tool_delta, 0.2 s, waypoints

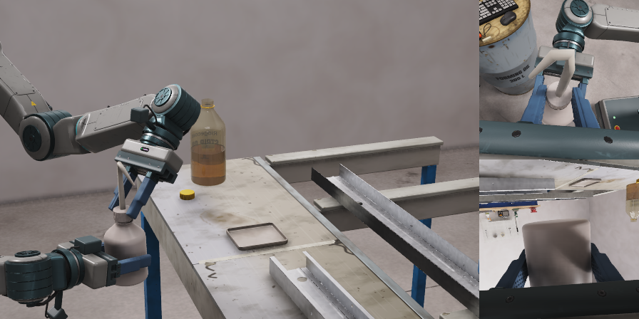R -197 651 1289, 67 17 72, -73 0 68, 71. L -201 559 1285, -41 71 -57, -81 0 59, 32. Camera 1771, 0 34 94, 100 0 0

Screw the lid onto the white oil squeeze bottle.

R500500500497501500491 L500501500498500502491
